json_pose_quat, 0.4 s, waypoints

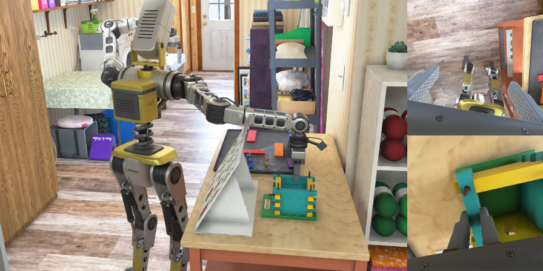R -37 -719 102, 0 0 -100, -93 -37 0, 17. L 381 133 403, 0 0 -100, 0 -100 0, 110. Base. Camera -1462 -1214 797, 80 50 -34, 52 -85 -3
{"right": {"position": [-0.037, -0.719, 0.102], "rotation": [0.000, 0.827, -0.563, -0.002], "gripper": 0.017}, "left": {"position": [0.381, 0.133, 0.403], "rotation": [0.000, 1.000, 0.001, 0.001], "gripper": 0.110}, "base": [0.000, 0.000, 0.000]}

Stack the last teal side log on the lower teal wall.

{"right": {"position": [-0.037, -0.719, 0.100], "rotation": [0.001, 0.824, -0.567, 0.000], "gripper": 0.032}}
